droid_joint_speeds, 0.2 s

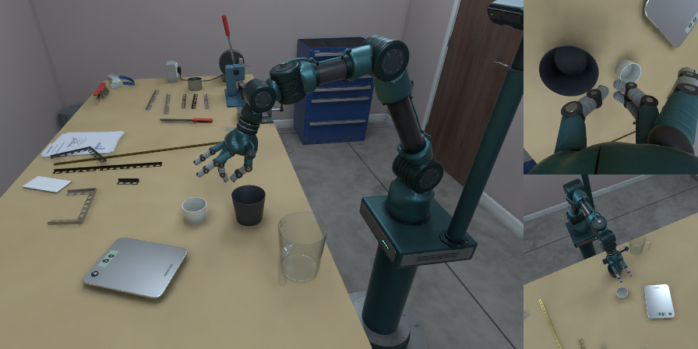R joints -8 24 84 0 51 0, 680 92 161, 36 5 -93, 92 13 37, 7, tips 0 -13 144, 35 97 134, 12 12 147, -12 12 147, -35 97 134. Camera 703 933 681, -12 -84 -53, -99 14 -1

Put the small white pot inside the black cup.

[0.07, 0.66, -0.89, 0.04, 0.47, -0.05, 0.76, 0.000, -0.007, 0.001, 0.000, 0.004, -0.006, 0.000, 0.006, 0.001, 0.000, 0.006, 0.001, 0.000, 0.004, -0.006]
